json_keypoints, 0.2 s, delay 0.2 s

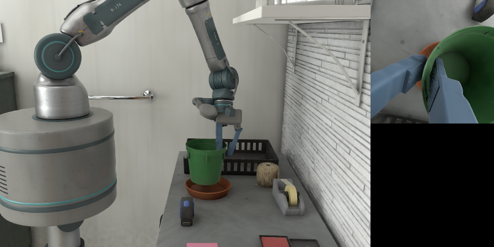R 427 -276 128, -27 -25 -93, -71 71 1, 10. Camera -410 -1050 518, 64 73 -24, 75 -66 0
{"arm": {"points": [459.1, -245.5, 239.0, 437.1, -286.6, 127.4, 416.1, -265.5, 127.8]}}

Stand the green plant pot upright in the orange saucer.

{"arm": {"points": [468.0, -246.6, 210.1, 446.0, -287.4, 98.7, 427.8, -269.1, 98.6]}}
